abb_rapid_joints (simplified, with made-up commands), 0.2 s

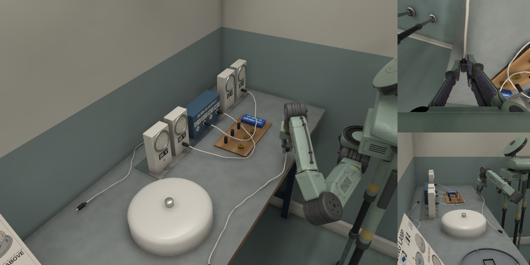R joints -85 91 48 136 -129 -99 16, 486 25 71, 7 -30 -95, 98 22 0, 13. Torso joints 581. Base. Camera 288 1146 976, 39 -70 -60, -88 -47 -4
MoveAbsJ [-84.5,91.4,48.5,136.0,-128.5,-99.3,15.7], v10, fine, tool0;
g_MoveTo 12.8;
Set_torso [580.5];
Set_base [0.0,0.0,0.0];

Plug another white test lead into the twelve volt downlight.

MoveAbsJ [-80.3,99.1,46.7,130.4,-131.2,-96.4,9.2], v300, fine, tool0;
g_MoveTo 0.0;
Set_base [0.1,-0.1,0.0];
